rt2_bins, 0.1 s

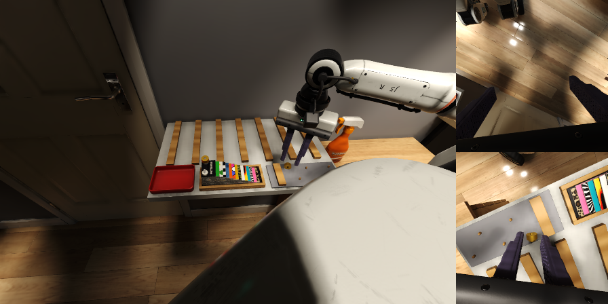R 285 -430 57, 0 0 -100, 93 36 0, 30. L 405 245 254, 0 0 -100, 0 100 0, 128. Base. Head -40 46. Camera 131 -52 457, 53 -45 -72, -65 -76 0

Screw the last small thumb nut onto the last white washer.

0 128 128 122 128 128 142 195 128 128 128 128 128 128 0 128 128 128 128 128
